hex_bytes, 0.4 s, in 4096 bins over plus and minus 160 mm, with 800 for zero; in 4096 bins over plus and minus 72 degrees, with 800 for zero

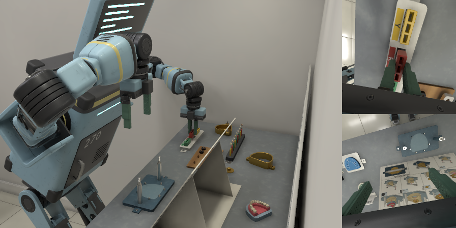R -96 358 941, 0 100 0, 39 0 92, 110. L 106 645 1500, 0 100 1, 93 0 -38, 15. Base. Camera 693, 0 35 94, 100 0 0

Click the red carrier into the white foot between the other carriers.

8008008008008008000007FC7FB8BF800800800FF3800800800
